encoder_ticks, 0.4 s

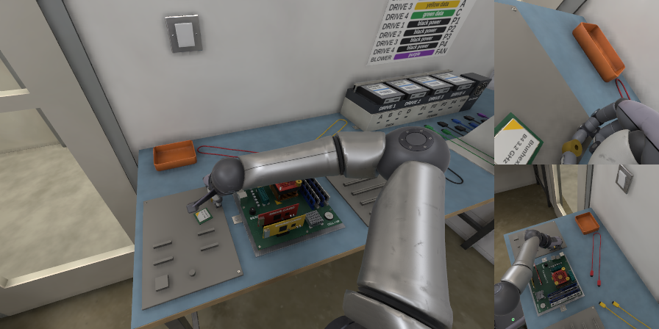R joints 129 55 46 121 65 55 -105, 500 -158 -2, 0 0 -100, 100 -4 0, 5, tips 15 26 90, 15 49 91, 6 38 53, -9 37 46. Torso joints 652. Base. Head -30 42. Camera 123 -44 476, 64 -37 -67, -50 -87 0
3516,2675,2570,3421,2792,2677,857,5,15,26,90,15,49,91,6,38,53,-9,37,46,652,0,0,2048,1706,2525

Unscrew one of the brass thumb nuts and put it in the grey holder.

3516,2680,2569,3423,2793,2673,849,7,15,24,90,15,51,91,6,38,53,-9,37,46,652,0,0,2048,1705,2525
